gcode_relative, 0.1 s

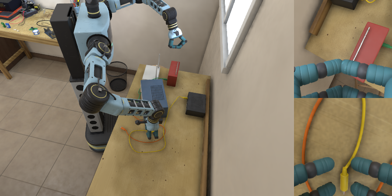R 305 -462 10, -9 1 -100, -6 100 1, 18, tips 19 -17 109, 19 17 109, -19 17 109, -19 -17 109. L 544 6 219, 30 -42 -85, -95 -11 -28, 0, tips 19 3 108, 19 -6 109, -19 -5 107, -19 4 107. Base. Camera 213 -986 946, 8 64 -77, 99 -11 2

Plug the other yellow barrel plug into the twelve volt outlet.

T1 G91 G1 X-0.8 Y0.7 Z-1.9 A-0.5 B1.2 C-1.9 S18.0
